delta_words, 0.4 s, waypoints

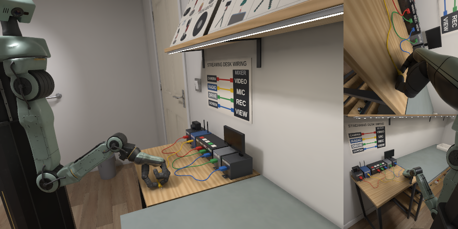R -97 502 781, 24 86 -45, 91 -5 40, 0, tips 22 41 128, 25 68 129, 8 53 83, -13 49 73. Base. Camera 504, -2 24 97, 100 10 0

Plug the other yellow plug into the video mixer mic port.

R right 1 up 2 away 2 ccw 5 close 1t501510496i502490496m500500495r500502495 B500500500
